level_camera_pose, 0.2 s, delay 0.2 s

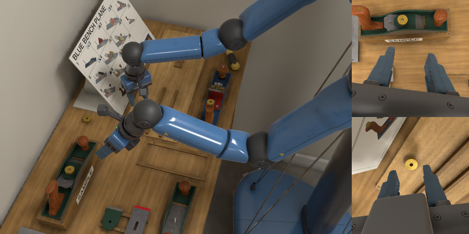R -137 1204 993, 0 100 0, 87 0 49, 41. L -201 1058 690, -57 82 8, 43 21 88, 50. Base. Camera 1269, 0 80 60, 100 0 0
R466801498500600500587500549041 L450764423443582508543521588050 B500500500

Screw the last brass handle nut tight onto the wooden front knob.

R466805498 L450765423
